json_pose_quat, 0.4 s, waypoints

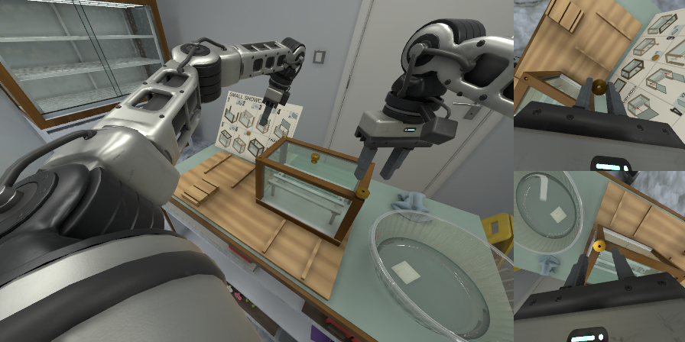R 463 108 285, 0 0 -100, -75 67 0, 44. L 517 483 267, -19 28 -94, 83 56 0, 25. Base. Head 47 39. Camera 98 63 514, 53 57 -63, 74 -68 0
{"right": {"position": [0.463, 0.108, 0.285], "rotation": [0.000, 0.408, -0.913, 0.000], "gripper": 0.044}, "left": {"position": [0.517, 0.483, 0.267], "rotation": [0.152, -0.464, -0.869, -0.079], "gripper": 0.025}, "base": [0.000, 0.000, 0.000], "head": [0.828, 0.675]}

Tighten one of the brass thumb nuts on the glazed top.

{"left": {"position": [0.556, 0.417, 0.265], "rotation": [0.158, -0.400, -0.900, -0.067], "gripper": 0.000}, "head": [0.826, 0.676]}
